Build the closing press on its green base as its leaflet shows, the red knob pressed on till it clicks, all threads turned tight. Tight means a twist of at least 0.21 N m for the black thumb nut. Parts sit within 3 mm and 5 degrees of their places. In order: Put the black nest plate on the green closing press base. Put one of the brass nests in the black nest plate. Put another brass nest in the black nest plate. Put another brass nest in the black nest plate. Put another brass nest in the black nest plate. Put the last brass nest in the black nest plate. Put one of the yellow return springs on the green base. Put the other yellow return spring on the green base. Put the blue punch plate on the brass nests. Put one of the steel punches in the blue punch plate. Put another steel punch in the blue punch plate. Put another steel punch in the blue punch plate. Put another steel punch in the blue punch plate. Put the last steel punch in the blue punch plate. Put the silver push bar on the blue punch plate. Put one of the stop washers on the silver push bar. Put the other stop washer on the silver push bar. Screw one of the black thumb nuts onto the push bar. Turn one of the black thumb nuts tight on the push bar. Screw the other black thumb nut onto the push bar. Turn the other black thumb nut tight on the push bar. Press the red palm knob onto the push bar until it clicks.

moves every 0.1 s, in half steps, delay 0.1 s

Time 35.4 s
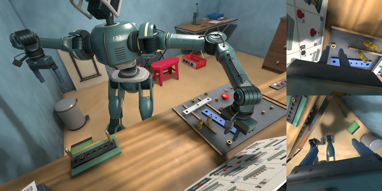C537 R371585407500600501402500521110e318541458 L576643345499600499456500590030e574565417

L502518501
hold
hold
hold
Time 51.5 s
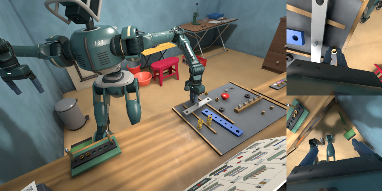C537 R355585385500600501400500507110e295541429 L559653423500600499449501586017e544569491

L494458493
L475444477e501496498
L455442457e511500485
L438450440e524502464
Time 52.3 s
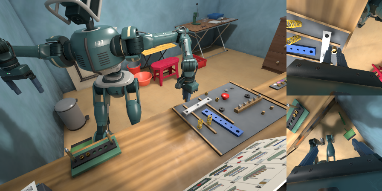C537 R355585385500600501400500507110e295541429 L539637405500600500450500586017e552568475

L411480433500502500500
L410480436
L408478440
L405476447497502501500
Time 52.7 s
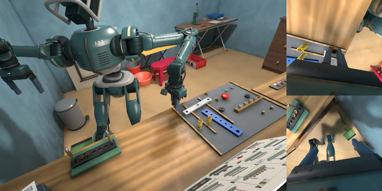C537 R355585385500600501400500507110e295541429 L518632389500600500450500587017e557565452

L403476451
L402476455
L400474459
L397474461e462472378
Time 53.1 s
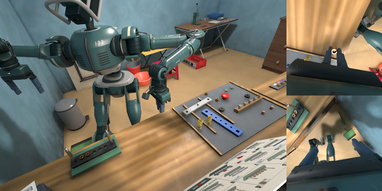C537 R355585385500600501400500507110e295541429 L497627380500600499451501587017e555562427

L396474463500502500500e454466381
L398476464e443466387
L399476462
L398476460499502502500
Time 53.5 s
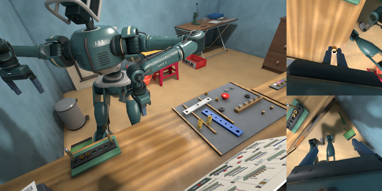C537 R355585385500600501400500507110e295541429 L475621372501600500452501588017e543555402

L400480460
L399484456
L400486454e410486430
L401488452e404484439
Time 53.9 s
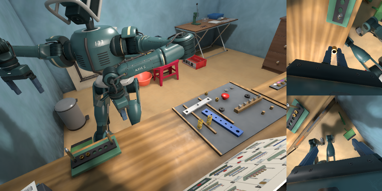C537 R355585385500600501400500507110e295541429 L456618364500600500453500588017e525552384

L400490448499502502500
L405502447
L408516446500502500500
L418542453
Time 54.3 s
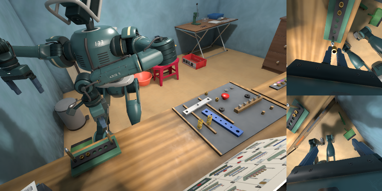C537 R355585385500600501400500507110e295542429 L435617353500600501453499588017e504552374

L432566461497502501500
L453582472e445544486
L472588480499502502500e459546489
L488580488500502500500e476538496
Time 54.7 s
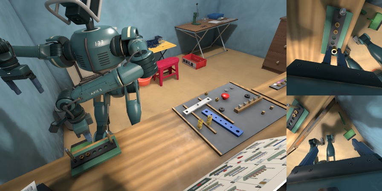C537 R355585385500600501400500507110e295541429 L421631346500600501454499589017e490561370

L496568494
L499550497
L500534500
L502518501
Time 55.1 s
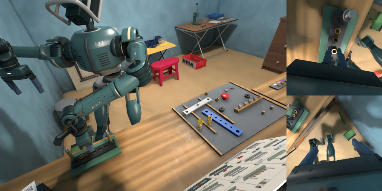C537 R355585385500600501400500507110e295542429 L420645345500600501455499589017e487567370

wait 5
L500500500
hold
hold
L500502500
L501506498499502502500
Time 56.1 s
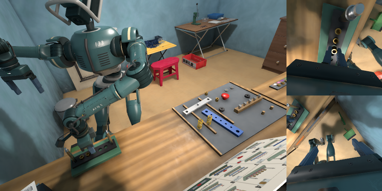C537 R355585385500600501400500507110e295542429 L420646345500600501455499589017e487568370

L501510498
L500510500499500502500
L500510500
L500510500
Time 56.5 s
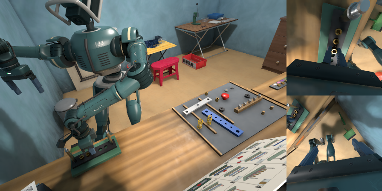C537 R355585385500600501400500507110e295542429 L420648344498600500455499589017e488569370

L500512500
L500510500
L500506500500500500510
L500504500500500500509
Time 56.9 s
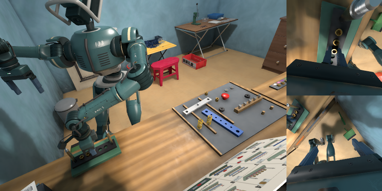C537 R355585385500600501400500507110e295542429 L420650344498600500455499589023e487570370

hold
L500500500
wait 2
L500478500
L500454500
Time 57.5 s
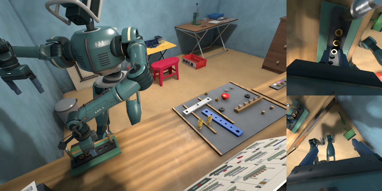C537 R355585385500600501400500507110e295542429 L420649345498600500455499589026e488570370

L501426498
L502408501e513448499
L512398507e524440504
L526398515500500500504e536438508
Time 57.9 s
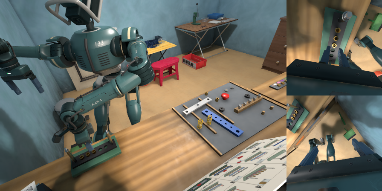C537 R355585385500600501400500507110e295541429 L420633345498600500455499589026e491559370

L552420530e565456516
L576440542e585464525
L591474551
L598500556
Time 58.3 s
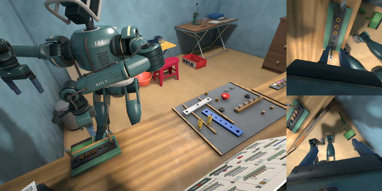C537 R355585386500600501400500507110e295541429 L433617352498600499455500590030e508552375

L599512559
L599518559
L600520557
L600520557e587510571
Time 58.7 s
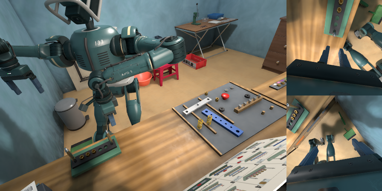C537 R355585386500600501400500507110e295541429 L454620364498600499455500590030e529554387

L599518559e586508584
L599518559
L597518558
L598518556501502498500
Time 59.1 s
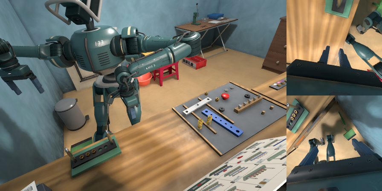C537 R355585385500600501400500507110e295542429 L475623376498600499455500590030e547557407

L598518556
L596518555
L597518558
L597518558
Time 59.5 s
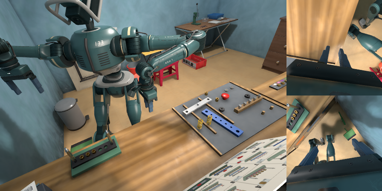C537 R355585385500600501400500507110e295542429 L496627387499600499456501590030e557564437

L596516555
L598518556
L598518556e474522636
L598518556
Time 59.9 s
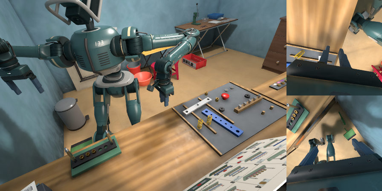C537 R355585385500600501400500507110e295542429 L519631401499600499456501590030e555568468

L598518556
L598516556e458502591
L598516556e459498578
L598518556e462500560
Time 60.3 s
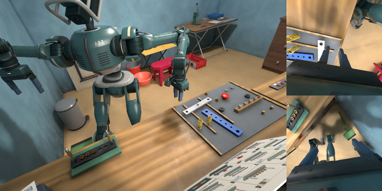C537 R355585385500600501400500507110e295541429 L540635413499600499456501590030e546569488

L598518556e467498547
L598518556e474496537
L596518555e480498526
L596516555e486498518
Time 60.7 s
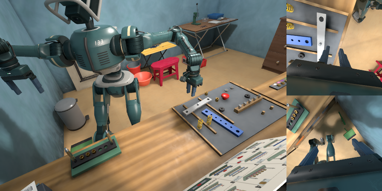C537 R355585386500600501400500507110e295541429 L561639425500600499456501590030e540569496

L591516551e491502511
L582518547e497506503
L570518540
L558516533
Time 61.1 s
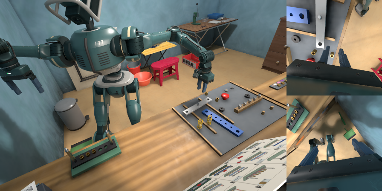C537 R355585385500600501400500507110e295541429 L577642434500600499456501590030e539569497

L537518520
L521518513
L508512506
hold
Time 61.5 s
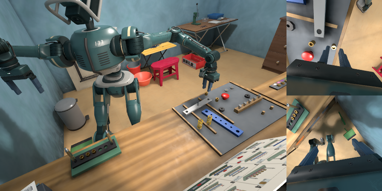C537 R355585385500600501400500507110e295541429 L584646438500600499456501590030e540570496

hold
hold
hold
L503516499
L503532497500502500500
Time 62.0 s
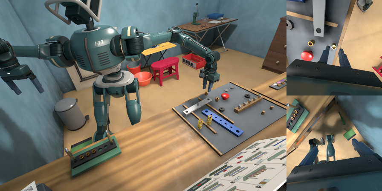C537 R355585385500600501400500507110e295541429 L584646438500600499456501590030e540570496

L503538497
L500530500
L499516502
hold
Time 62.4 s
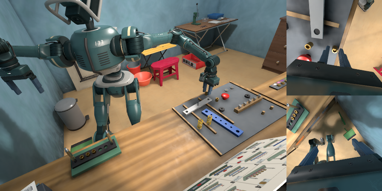C537 R355585385500600501400500507110e295541429 L585653438500600499457501590030e541572494

hold
L500500500500500500479
hold
hold
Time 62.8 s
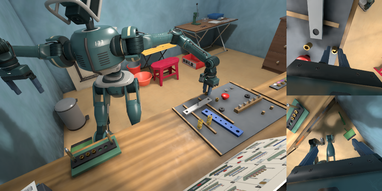C537 R355585385500600501400500507110e295541429 L585653438500600499457501590017e541572494

hold
hold
hold
L494484493e496502505
L485466485
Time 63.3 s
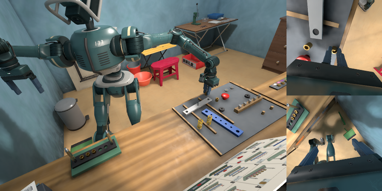C537 R355585385500600501400500507110e295541429 L584652437500600499457501590016e541573494

L464460466
L442464446
L428466433
L422468426e516500478
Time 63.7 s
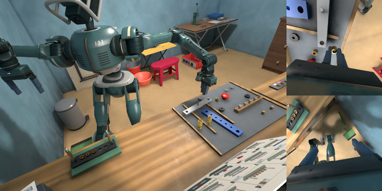C537 R355585385500600501400500507110e295541429 L571643425501600499457501590016e542569494

L418472427
L417474429
L414476432
L410476434e528502449
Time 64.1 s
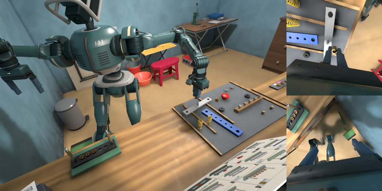C537 R355585385500600501400500507110e295541429 L555638412500600499457501590016e547569486

L408480440e527508446
L405482443499498502500e528502438
L401482446e529494430
L400484450e528494418
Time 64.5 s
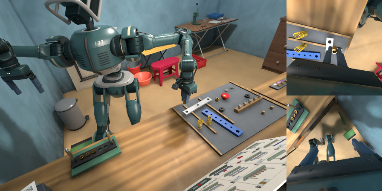C537 R355585385500600501400500507110e295541429 L535634400500600499456501590016e553569473

L401486452e525492409
L398486453e519486391
L397488455
L395488456
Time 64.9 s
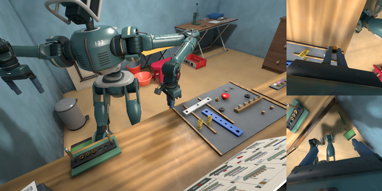C537 R355585385500600501400500507110e295541429 L514631390500600499456501590016e558566451

L396488459
L397486457
L399484456
L397480455e449466368
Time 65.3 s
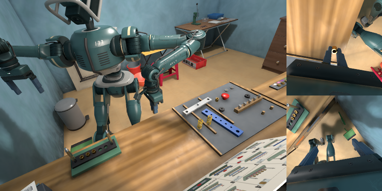C537 R355585385500600501400500507110e295541429 L491628381499600499456500590016e554561422

L397478455
L399474451
L401472452
L402470450500500500500
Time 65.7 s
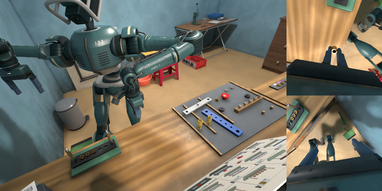C537 R355585385500600501400500507110e295541429 L467622370499600500456500590016e540555398

L403466451
L406464450e413472433
L409464449
L408466446
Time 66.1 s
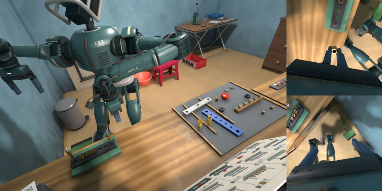C537 R355585385500600501400500507110e295542429 L450616361500600500456500590016e521549382

L406486446499498502500
L409512447
L427550457
L446580469e436536476
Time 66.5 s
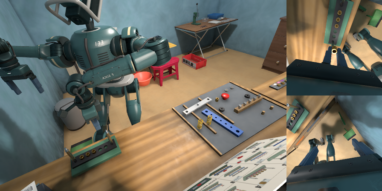C537 R355585385500600501400500507110e295542429 L431618350499600501455499589016e502552373

L471598481
L489594491
L499584497
L503570499
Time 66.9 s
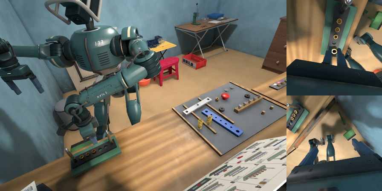C537 R355585385500600501400500507110e295542429 L426637347499600500455499589016e496561371

L502550501
L502536501
L502518501
hold
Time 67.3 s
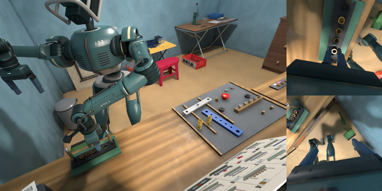C537 R355585385500600501400500507110e295542429 L427645347498600500455499589016e495566371

L500500500
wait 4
L500502500
L499506502
L499510502
L500512500
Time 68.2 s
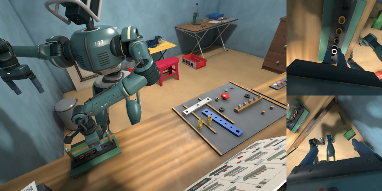C537 R355585385500600501400500507110e295542429 L427646348498600500455499589016e495567371

L500510500
L500510500
L500510500e498498499
L500510500
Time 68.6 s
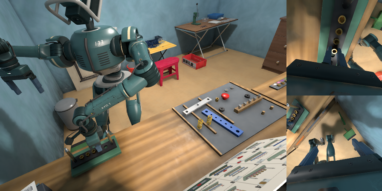C537 R355585385500600501400500507110e295542429 L427649348498600500455499589016e494568371

L500508500500500500510
hold
hold
hold
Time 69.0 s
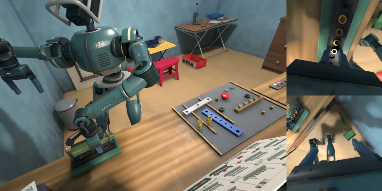C537 R355585385500600501400500507110e296542429 L426650348498600500455499589026e494568371

hold
hold
L500480500
L500456500
L501430498
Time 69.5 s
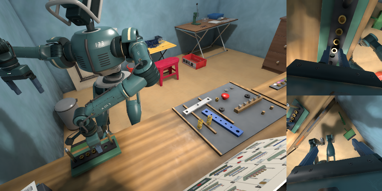C537 R355585385500600501400500507110e296542429 L427644348498600500455499589026e495566371

L502412501501500498500
L511400505e515440506
L525398513501500498504e528438512
L552416522
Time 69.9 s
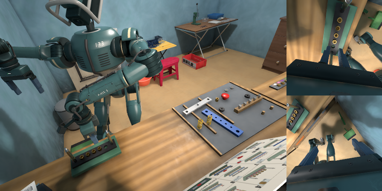C537 R355585385500600501400500507110e296543429 L429625349499600500455500589028e499554372

L576438532502500496500
L592470540
L597494543
L601512544503502499500
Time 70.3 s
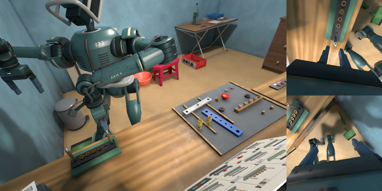C537 R355585385500600501400500507110e295542429 L450617358501600500455500589030e518550380

L601518544503502497500e586504558
L603518545
L601516544
L601518544
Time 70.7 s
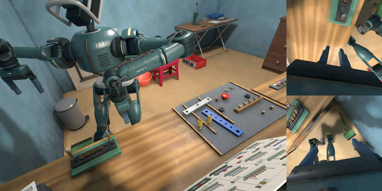C537 R355585385500600501400500507110e296543429 L469621366502600501456500590030e536553395

L601518544502500496500
L601518544
L599518543
L601518544503500499500
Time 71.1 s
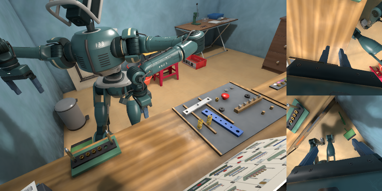C537 R355585385500600501400500507110e296543429 L493625376503600501456501590030e551559416

L601518544503500497500
L601518544
L599518543
L601516544501500498500
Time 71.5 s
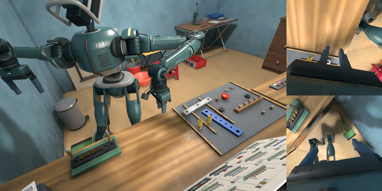C537 R355585385500600501400500507110e296543429 L512628384504600502456500590030e557566441

L603516545502500496500
L601518544e490528602
L600518541e484526591
L602518542501500498500e481520583
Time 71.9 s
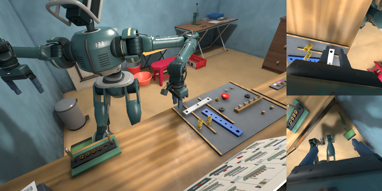C537 R355585385500600501400500507110e296542429 L536632395505600502456500590030e556572463

L601518544e480512570
L599516543502502496500e480508563
L601516544e481504551
L601518544e483502541
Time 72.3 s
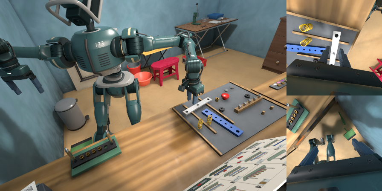C537 R355585385500600501400500507110e295542429 L555635403507600503457500590030e551574476

L601518544e485506531
L602516542499500497500
L600518541500500496500
L592518540e498500506
